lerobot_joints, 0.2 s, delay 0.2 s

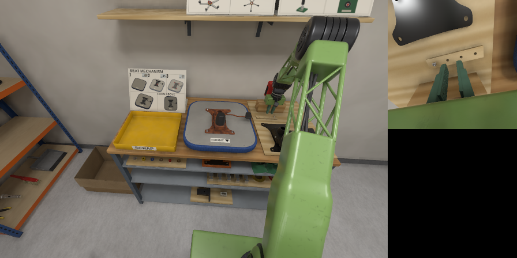R joints 14 50 86 0 43 -17, 946 -221 850, 0 0 -100, -5 100 0, 20. Torso joints 609. Base. Camera 22 204 1534, 72 8 -69, 11 -99 0
{"j1.pos": 14.0, "j2.pos": 50.5, "j3.pos": 85.9, "j4.pos": 0.0, "j5.pos": 43.4, "j6.pos": -17.0, "grip.pos": 19, "t1.pos": 608.8, "forward.pos": 0.0, "left.pos": 0.0, "turn_left.pos": 0.0}

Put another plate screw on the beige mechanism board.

{"j1.pos": 8.0, "j2.pos": 47.8, "j3.pos": 89.1, "j4.pos": 0.0, "j5.pos": 42.9, "j6.pos": -11.1, "grip.pos": 19, "t1.pos": 608.7, "forward.pos": 0.0, "left.pos": 0.1, "turn_left.pos": 0.0}
